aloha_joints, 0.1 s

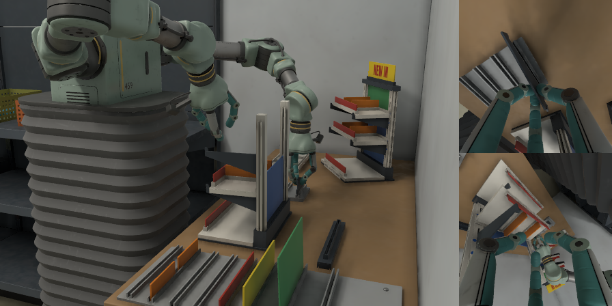R joints 113 47 -113 133 -91 48 140, 369 -70 1032, 2 55 -83, -32 80 52, 35, tips 0 -26 146, 22 13 146, -22 13 146. L joints 88 42 -114 97 -117 76 37, 496 245 820, 0 0 -100, 100 1 0, 0, tips 0 10 146, 5 -4 145, -5 -3 146. Torso joints 379. Base. Camera 784 -1091 1260, -34 90 -25, 93 36 0
[1.532, 0.727, -1.993, 1.699, -2.045, 1.331, 0.638, 0.00, 0.000, 0.010, 0.146, 0.005, -0.004, 0.145, -0.005, -0.003, 0.146, 1.976, 0.814, -1.979, 2.330, -1.597, 0.845, 2.438, 0.25, 0.000, -0.026, 0.146, 0.022, 0.013, 0.146, -0.022, 0.013, 0.146, 0.379, 0.000, 0.000, 0.000]

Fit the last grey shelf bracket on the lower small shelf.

[1.592, 0.761, -1.968, 1.751, -2.001, 1.376, 0.628, 0.16, 0.000, -0.011, 0.132, -0.020, 0.012, 0.123, 0.021, 0.012, 0.123, 1.869, 0.909, -1.944, 2.363, -1.553, 0.676, 2.301, 0.25, 0.000, -0.026, 0.146, 0.023, 0.012, 0.146, -0.023, 0.013, 0.146, 0.380, 0.000, 0.000, 0.000]
